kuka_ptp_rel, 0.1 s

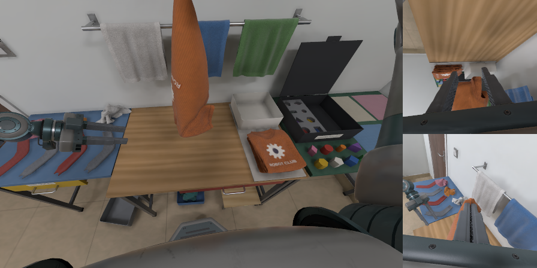R joints 108 45 -56 123 91 -70 39, 531 -58 656, 56 68 -47, 77 -63 1, 2. L joints 94 77 -108 124 125 -34 -54, 502 229 257, 22 -79 -58, 96 27 0, 51. Torso joints 748. Base. Camera 129 -11 686, 60 -10 -79, -17 -99 0

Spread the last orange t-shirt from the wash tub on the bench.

R: PTP_REL {A1 0.45, A2 -0.51, A3 0.03, A4 -1.12, A5 0.36, A6 -0.32, A7 -0.55}
R: GRIP(0.0)
L: PTP_REL {A1 -2.15, A2 0.10, A3 0.95, A4 -0.52, A5 3.65, A6 1.54, A7 -4.34}
